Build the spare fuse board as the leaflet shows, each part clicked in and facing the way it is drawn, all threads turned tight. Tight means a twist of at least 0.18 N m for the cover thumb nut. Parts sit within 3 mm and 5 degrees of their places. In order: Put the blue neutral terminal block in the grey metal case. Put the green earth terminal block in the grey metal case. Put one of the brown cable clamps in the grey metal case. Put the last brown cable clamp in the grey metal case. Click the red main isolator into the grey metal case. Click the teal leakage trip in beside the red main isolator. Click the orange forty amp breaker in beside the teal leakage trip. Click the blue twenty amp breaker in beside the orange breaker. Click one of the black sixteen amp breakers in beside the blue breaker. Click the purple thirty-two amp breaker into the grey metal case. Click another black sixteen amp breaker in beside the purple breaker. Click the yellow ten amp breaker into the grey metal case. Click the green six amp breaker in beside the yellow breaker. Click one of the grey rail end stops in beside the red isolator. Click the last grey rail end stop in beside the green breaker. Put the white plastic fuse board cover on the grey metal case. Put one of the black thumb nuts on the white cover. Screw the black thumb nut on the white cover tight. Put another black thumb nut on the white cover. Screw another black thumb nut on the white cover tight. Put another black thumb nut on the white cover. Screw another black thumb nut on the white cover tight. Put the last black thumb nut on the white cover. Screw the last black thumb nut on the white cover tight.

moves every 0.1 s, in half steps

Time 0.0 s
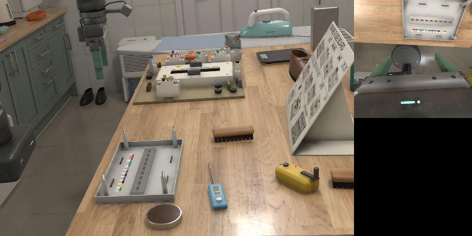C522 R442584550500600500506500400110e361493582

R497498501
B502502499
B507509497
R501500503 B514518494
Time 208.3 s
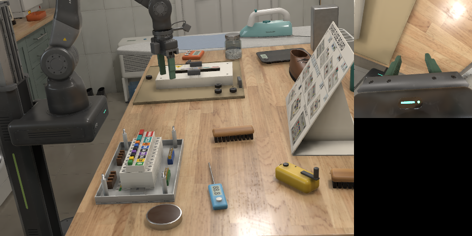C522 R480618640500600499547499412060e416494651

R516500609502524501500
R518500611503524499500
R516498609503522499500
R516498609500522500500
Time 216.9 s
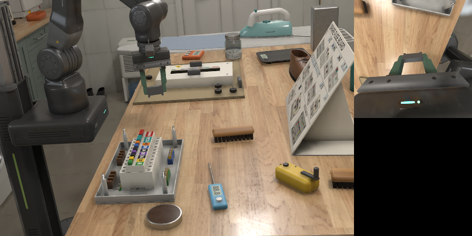C522 R471616589500600500401500486046e418495635

R483504388499522502500
R483508388500522500500
R482512389498520499500
R482520397497520501500
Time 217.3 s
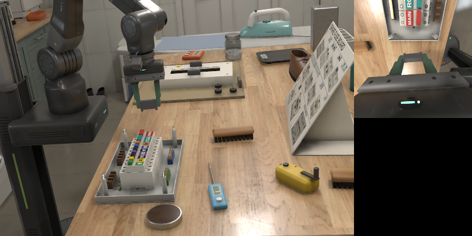C522 R467618565500600501400500502046e422499622

R484530412497518501500
R492546445
R497558479500504500500
R499564497
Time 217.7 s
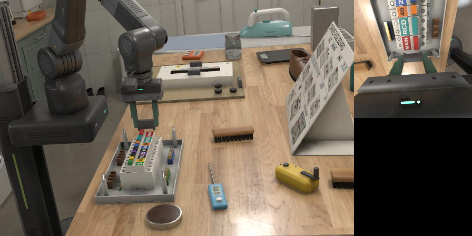C522 R466629555500600501400500509046e428505611

R499564502
R499556502
R501542503
R501520503
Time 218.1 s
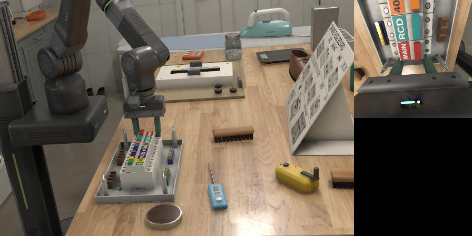C522 R466640555500600501400500509046e434511606

hold
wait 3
R498498503
R498498506
hold
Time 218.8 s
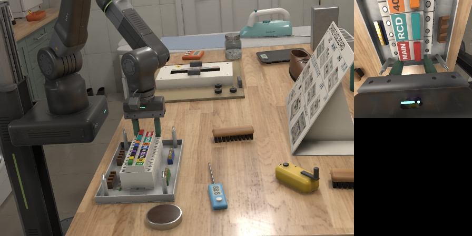C522 R466640555500600500400500509046e434511606

hold
hold
R498504496
R497510489
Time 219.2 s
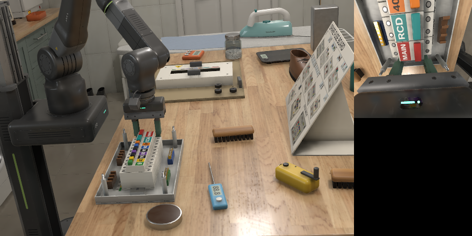C522 R466641554500600500400500509046e434511605

R498514492
R499514497
R499516502
R499520502
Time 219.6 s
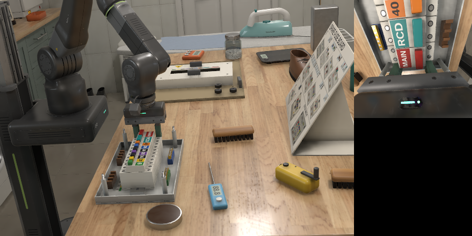C522 R466644553500600500400500509046e436513603

R499526502
R499532502
R499534502
hold
R499520502500500500500
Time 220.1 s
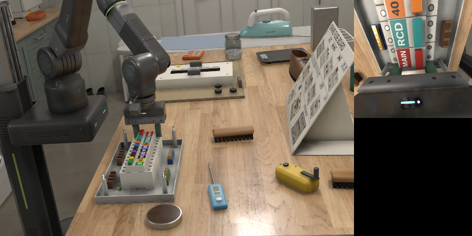C522 R466644553500600500400500509046e437514603

R499508502
R499500502
R499492502
hold
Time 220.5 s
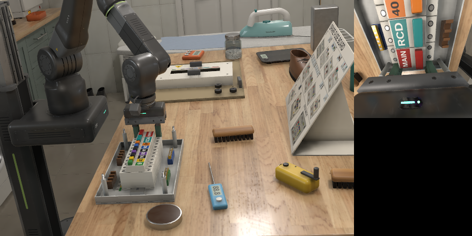C522 R466644553500600500400500509046e436513603

hold
R499492502498500499510
hold
R499492502500500500500
hold
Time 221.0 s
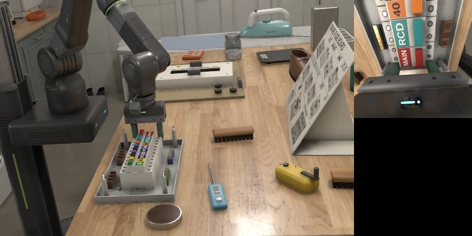C522 R466643553500600500400500509056e436513604

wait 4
R496500502
hold
hold
hold
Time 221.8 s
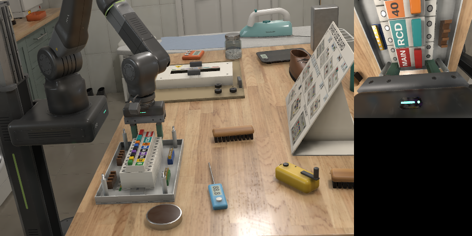C522 R465643553500600500400500509056e436513604

R499482502
R499462502
R498434503
R500416504
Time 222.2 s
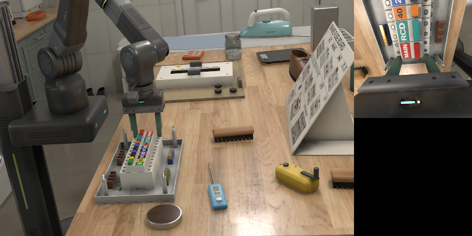C522 R466633553500600500400500509056e432509607

R504422512500496500500
R512440522500492500500
R528458549500482500500
R546470574500472500500
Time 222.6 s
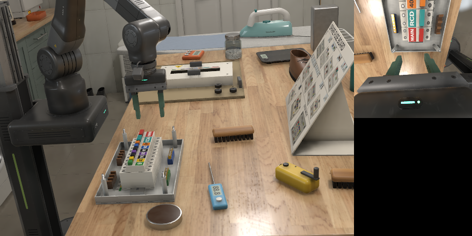C522 R470622560500600500400500499056e427503615

R557480590500464500500
R559486594500464500500
R558492596500464500500
R556494595501464498500
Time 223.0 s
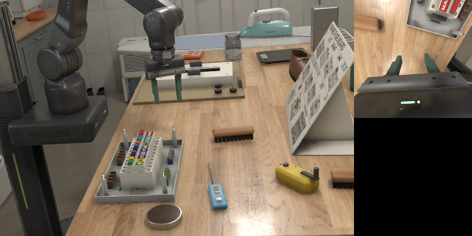C522 R483619581500600499404500472056e429501626

R557496593501464498500
R559496594500464500500
R559498594502464501500
R557498593503464499500
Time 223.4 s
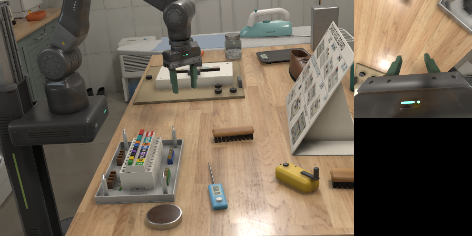C522 R496619601499600500415499447056e433501635

R557498593501464498500
R557498593501462498500
R559500594500462500500
R560500592500464500500
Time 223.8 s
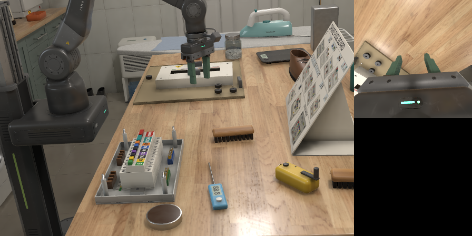C522 R509619621500600499433499426056e438503643

R557500593501464498500
R557498593501464498500
R557498593500464500500
R558500591502464501500
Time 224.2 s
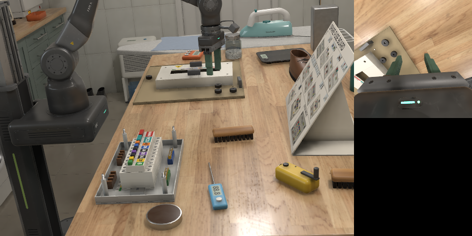C522 R521619641500600499456499410056e445507652

R558504591503464499500
R558506591501464498500
R556510592501464498500
R556514592501464498500
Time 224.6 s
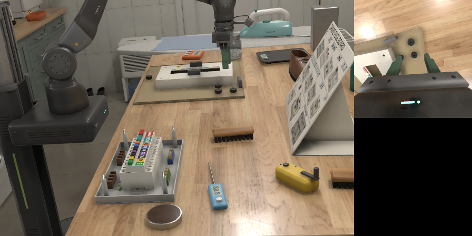C522 R534621661500600500481500402056e453513661

R554522586500466500500
R548528578500470500500
R532532554501480498500
R516528527501490498500
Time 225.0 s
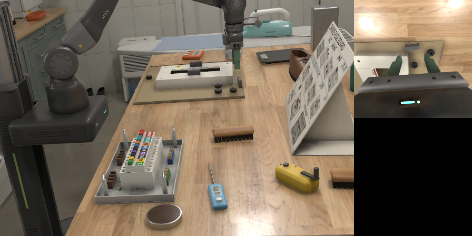C522 R543627676500600499500499400056e462522670

R505516508501496498500
hold
hold
hold
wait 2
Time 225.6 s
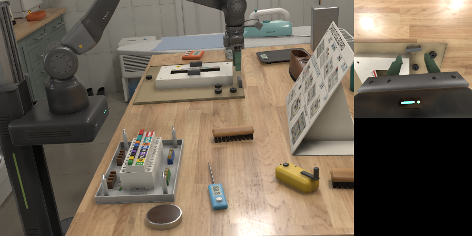C522 R544629676500600500501500400056e463524671

R498498496
R499498494
R499498494
hold
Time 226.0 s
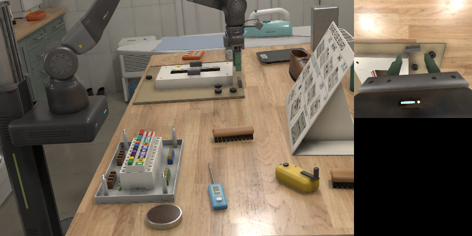C522 R544629675500600500501500400056e463524670

hold
R498514499
R497532498
R497552498
R498560499
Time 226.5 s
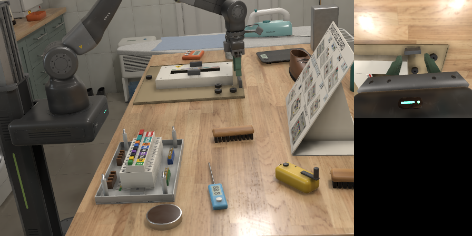C522 R544635675500600500501500400056e465526671

R497554501
R497534501
R497514498
hold
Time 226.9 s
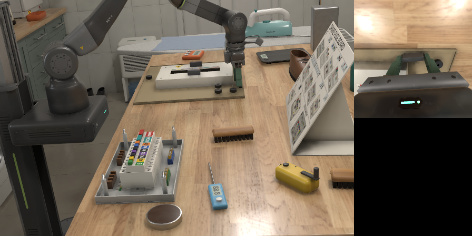C522 R543644675500600500501500400056e468530672

R498498499
R498498499500500500460
R498498499500500500460
R498498499500500500460
hold
